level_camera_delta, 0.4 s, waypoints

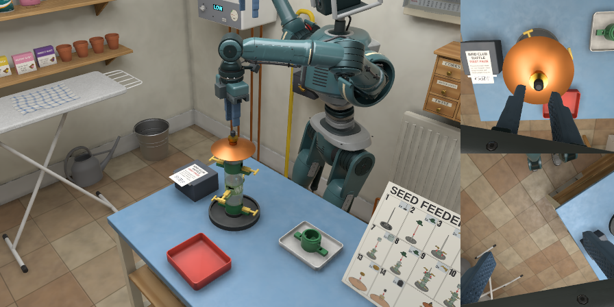R 60 366 1522, 0 100 -1, 36 -1 -93, 110. L -3 543 1020, 0 100 0, 46 0 -89, 30. Base. Camera 1788, -1 54 84, 100 2 0

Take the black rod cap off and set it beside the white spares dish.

R451579383474522481500 L500500500
